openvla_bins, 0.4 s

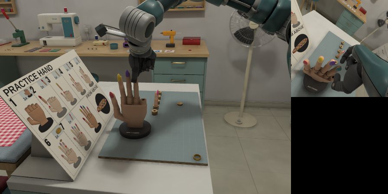R -29 -57 767, -5 89 46, 15 -45 88, 18, tips 17 24 107, 17 69 108, 7 44 67, -10 41 59, -22 41 53. Base. Camera 1290, -3 -91 -42

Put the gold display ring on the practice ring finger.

127 111 120 128 128 128 57 127 129 127 128 128 128 128 128 132 128 127 132 128 126 132 128 128 128
